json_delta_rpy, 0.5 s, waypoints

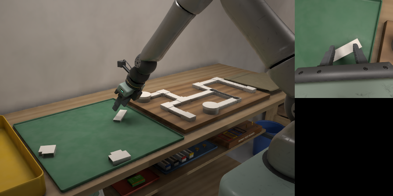R 670 105 55, 52 16 -84, 29 -96 -1, 44. Camera -166 642 477, 72 -58 -37, -63 -78 1

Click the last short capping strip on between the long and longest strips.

{"arm": {"position": {"x": 0.5, "y": 1.1, "z": 3.2}, "rotation": {"roll": -3.1, "pitch": 9.0, "yaw": -19.3}}}
